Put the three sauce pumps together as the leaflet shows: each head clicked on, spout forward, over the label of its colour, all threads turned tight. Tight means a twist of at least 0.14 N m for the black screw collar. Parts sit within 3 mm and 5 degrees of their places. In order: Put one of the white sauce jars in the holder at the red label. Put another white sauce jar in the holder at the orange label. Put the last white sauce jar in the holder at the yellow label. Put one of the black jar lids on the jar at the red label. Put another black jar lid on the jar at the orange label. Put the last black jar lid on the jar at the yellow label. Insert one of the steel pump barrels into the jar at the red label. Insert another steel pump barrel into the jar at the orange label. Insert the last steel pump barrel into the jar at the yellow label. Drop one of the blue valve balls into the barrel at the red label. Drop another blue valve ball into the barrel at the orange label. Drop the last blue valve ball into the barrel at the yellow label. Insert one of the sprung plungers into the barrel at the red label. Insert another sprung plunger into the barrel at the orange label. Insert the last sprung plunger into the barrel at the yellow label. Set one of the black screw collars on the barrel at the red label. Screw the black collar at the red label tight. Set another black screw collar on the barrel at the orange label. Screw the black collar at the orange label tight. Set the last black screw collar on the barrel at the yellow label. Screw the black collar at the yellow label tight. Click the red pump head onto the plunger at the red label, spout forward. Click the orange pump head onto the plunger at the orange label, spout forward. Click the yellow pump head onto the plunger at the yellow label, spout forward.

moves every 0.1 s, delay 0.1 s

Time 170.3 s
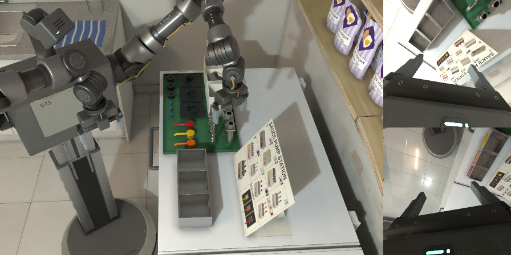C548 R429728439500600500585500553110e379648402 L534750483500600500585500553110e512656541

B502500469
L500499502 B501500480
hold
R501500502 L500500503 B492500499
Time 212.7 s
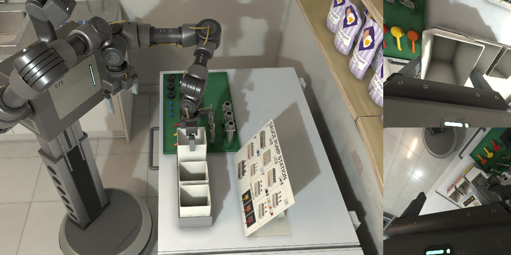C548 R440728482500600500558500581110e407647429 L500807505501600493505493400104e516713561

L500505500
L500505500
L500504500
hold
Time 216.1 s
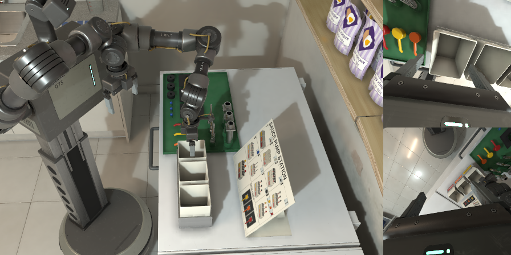C548 R440728482500600500558500581110e407647429 L499815508501600499505499400110e516718558

L501505553500500501463
L501509555
L500513554
L499515553
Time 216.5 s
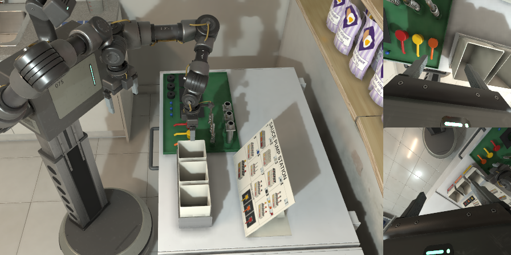C548 R440728483500600500558500581110e407647429 L500817529500600499505499400084e515717578

L499517551
L500519551
L500520552
L500520552
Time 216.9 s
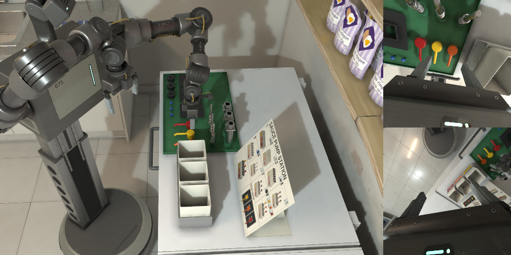C548 R440728482500600500558500581110e407647429 L500824550500600499505499400073e508721600

L501520551
L500521551
L499521550
L499520550
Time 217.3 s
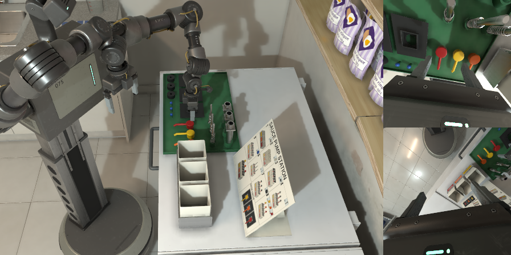C548 R440728483500600500558500581110e407647429 L500833572500600499505499400073e497724618

L500520551
L501520551
L500518546
L500514536
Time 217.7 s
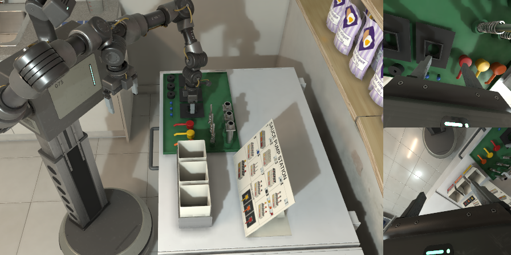C548 R440728482500600500558500581110e407647429 L501841593500600499505499400073e487723629

L500509523
L500504510
hold
hold
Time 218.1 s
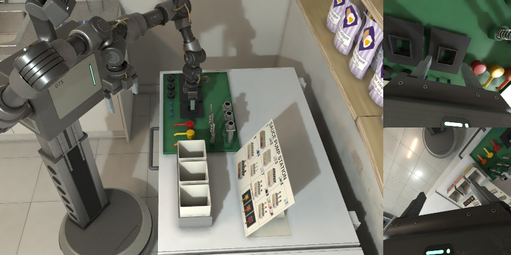C548 R440728482500600500558500581110e407647429 L501845601500600499505499400073e484723632

hold
hold
hold
hold
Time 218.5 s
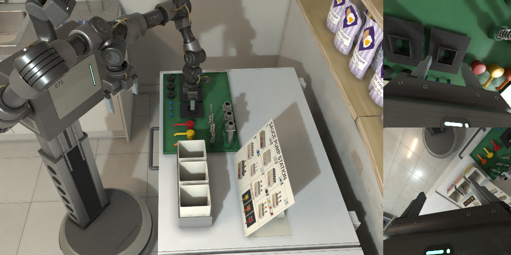C548 R440728482500600500558500581110e407647429 L501845601500600499505499400073e484723632

L500500499
hold
hold
hold
L500507501
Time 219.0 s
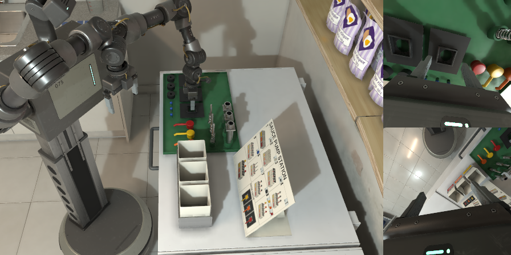C548 R440728482500600500558500581110e407647429 L501845601500600499505499400073e484723632

L499515501
L499522501
L500524501e509515489
L500519501e505513493
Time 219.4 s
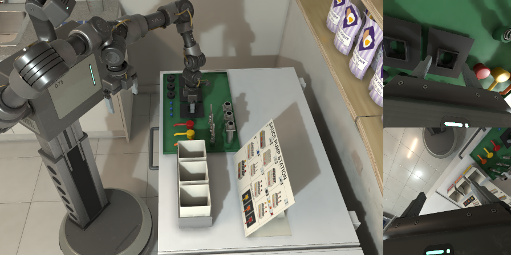C548 R440728482500600500558500581110e407647429 L501852601500600499505499400073e487726629

L499512500e502510496
L499505499
hold
hold
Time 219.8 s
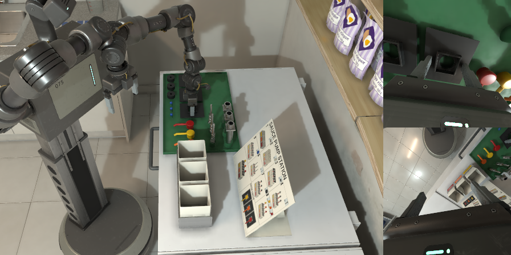C548 R440728482500600500558500581110e407647429 L500856601500600499505499400073e488730626

L500500500500500500475
hold
hold
L500499500
hold
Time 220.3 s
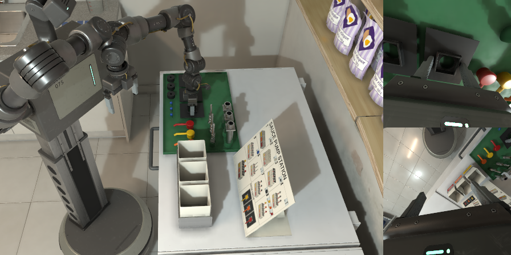C548 R440728482500600500558500581110e407647429 L501856601500600499505499400057e488730626

hold
hold
L500500500500500500494
hold
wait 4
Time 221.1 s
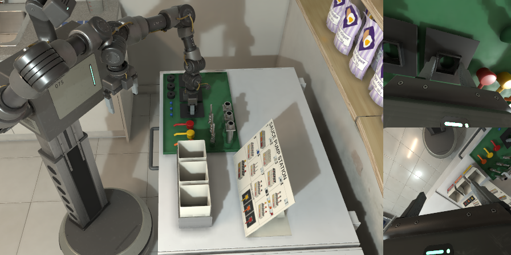C548 R440728482500600500558500581110e407647429 L501856601500600499505499400053e488730626

L500487496
L500475490
L500467477
L500466463
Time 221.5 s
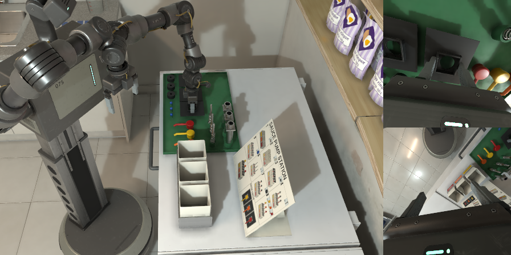C548 R440728483500600500558500581110e407647429 L501850599500600499505499400053e487727628

L501467453
L501470449
L502473447
L502474448
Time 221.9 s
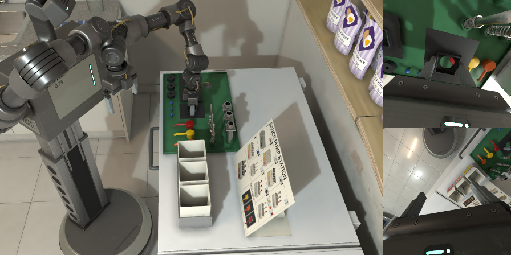C548 R440728482500600500558500581110e407647429 L501836579500600499505499400053e490725626

L501473448
L500473448e528498461
L500474448
L501473447
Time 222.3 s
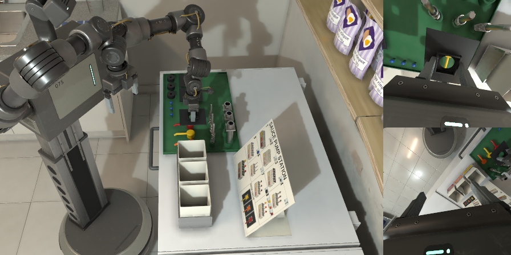C548 R440728483500600500558500581110e407647429 L501826558500600499505499400053e500726614

L501475447
L501477447
L501482445e522486442
L501488443e519486438
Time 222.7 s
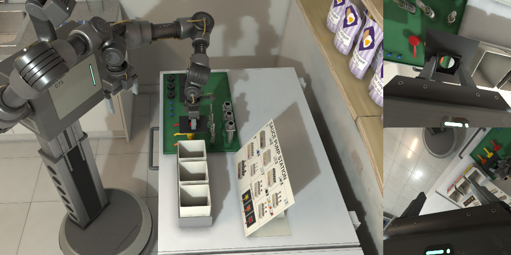C548 R440728482500600500558500581110e407647429 L501816536500600499505499400053e510724594

L501494442e514492440
L500498441e509495438
L501499441e505492437
L502499442e501493440
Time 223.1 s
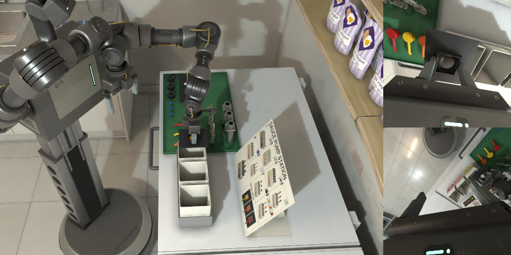C548 R440728482500600500558500581110e407647429 L502813512499600500505500400053e516720568

L501499442
L501499442
L501499442
L501500442
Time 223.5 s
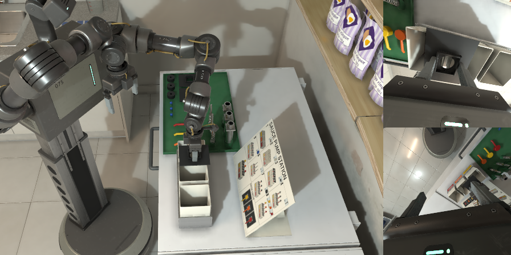C548 R440728482500600500558500581110e407647429 L502813488499600500505500400053e515718544

L500500442
L501499441
L501500442
L501501444
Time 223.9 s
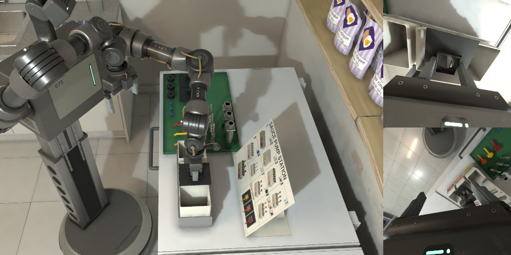C548 R440728482500600500558500581110e407647429 L503813463499600500505500400053e508720522

L501502453
L501501465
L501501482
L501500495
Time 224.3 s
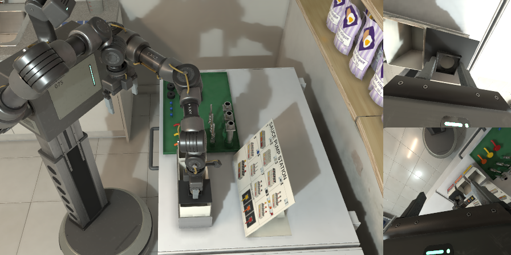C548 R440728482500600500558500581110e407647429 L502814445499600500505500400053e496722503

hold
hold
hold
hold
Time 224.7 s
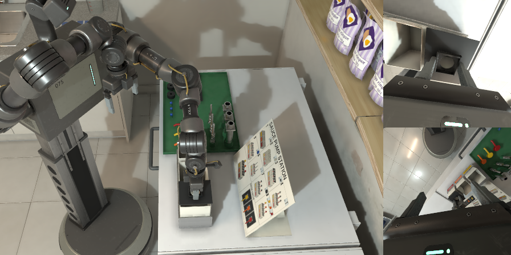C548 R440728483500600500558500581110e407647429 L503814445500600499505499400053e495722501

L499506499
L499512500
L499514501
L500512501
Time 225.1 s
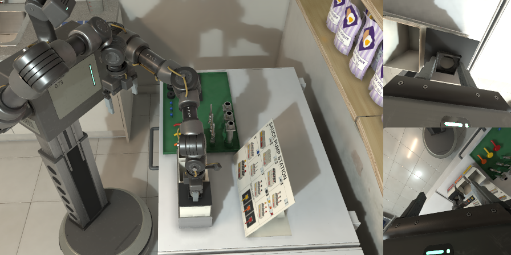C548 R440728482500600500558500581110e407647429 L503817445500600499505499400053e495723501

L500507500
hold
hold
L500501500500500499511
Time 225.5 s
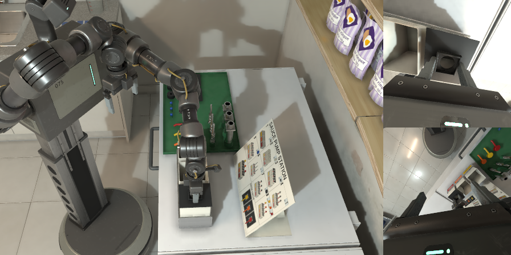C548 R440728482500600500558500581110e407647429 L503820445500600499505499400053e494726501

hold
hold
L500501500
L500498500
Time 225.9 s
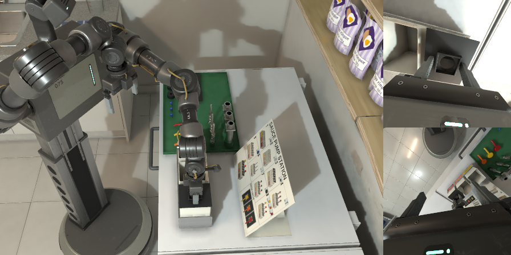C548 R440728482500600500558500581110e407647429 L503820445500600499505499400064e494726501

L500486501
L500474505
L499471521e520476524
L499477539500500500508e528474538
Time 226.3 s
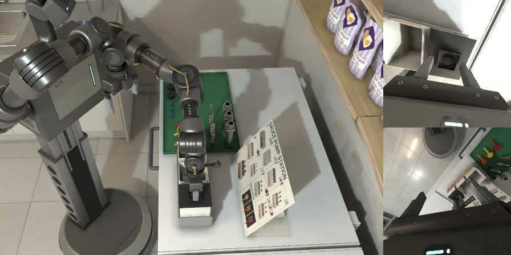C548 R440728482500600500558500581110e407647429 L503813446501600499505499400064e496722502

L499488553
L499499559500500501500
L499505561
L499507559
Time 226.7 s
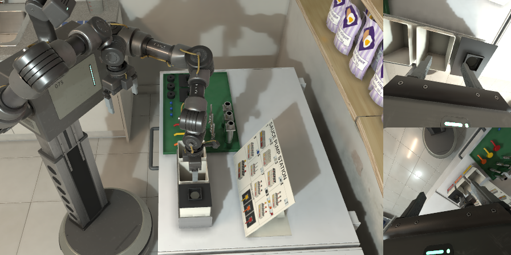C548 R440728482500600500558500581110e407647429 L502809468501600499505499400072e508715521

L498508559
L497508560
L497507560e509501552
L498507560
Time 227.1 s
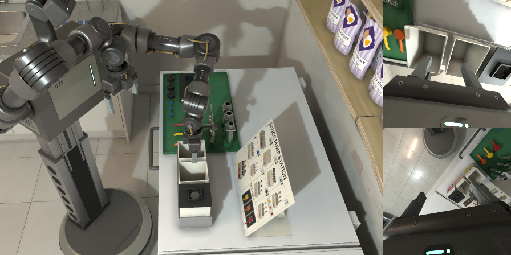C548 R440728482500600500558500581110e407647429 L502812493500600499505499400072e515717544

L499507560
L498507559
L498508559
L498509559
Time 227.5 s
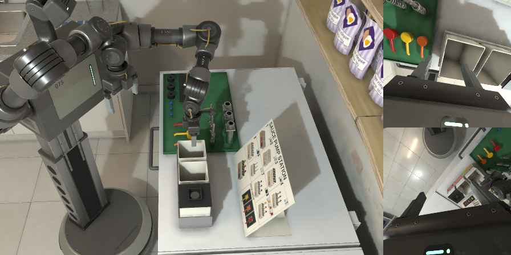C548 R440728482500600500558500581110e407647429 L501815517500600499505499400072e516718567

L498510559e487503558
L498512558e483504557
L498514558e479503556
L498516558e475505555
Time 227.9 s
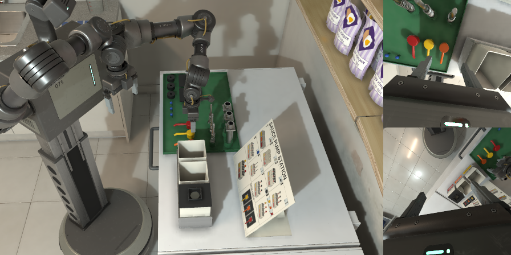C548 R440728482500600500558500581110e407647429 L501820542500600499505499400072e511720592

L499515557
L498516558
L498515557
L498515558
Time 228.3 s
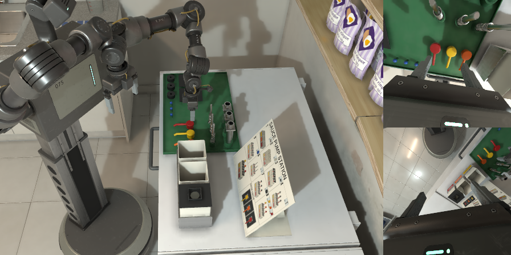C548 R440728482500600500558500581110e407647429 L500826566500600499505499400072e499722614

L498515557
L498516557
L498516557
L498515558
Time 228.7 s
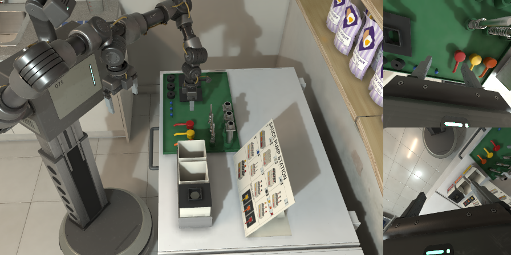C548 R440728482500600500558500581110e407647429 L500833590500600499505499400072e485721631

L499515557
L498515558
L498515558
L498515556
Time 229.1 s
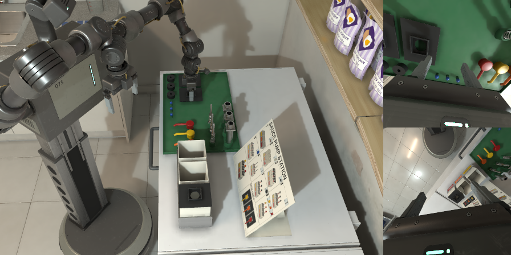C548 R440728482500600500558500581110e407647429 L499839614500600499505499400072e475719639

L499513547e500497501
L499509535e504498499
L500505519
hold
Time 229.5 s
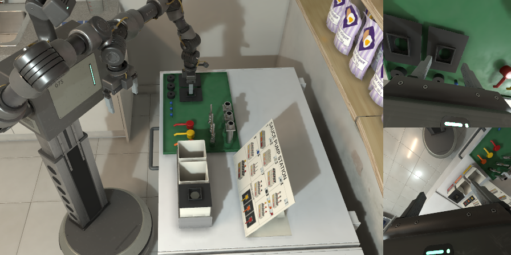C548 R440728483500600500558500581110e407647429 L499844632500600499505499400072e473718640

hold
hold
L499507499
L500515500
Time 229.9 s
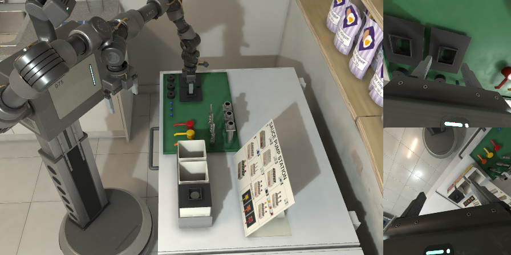C548 R440728482500600500558500581110e407647429 L499845632500600499505499400072e473718640

L500522500
L501525500
L500520499
L499512499
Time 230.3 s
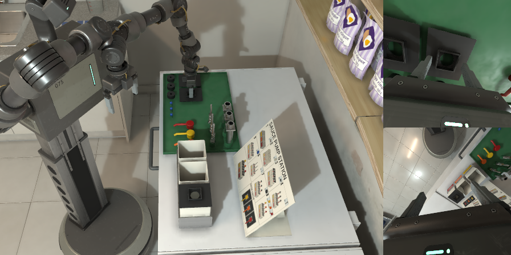C548 R440728482500600500558500581110e407647429 L499854632500600499505499400072e479723635

L499505500
Le498503500
hold
L499500500501500500476
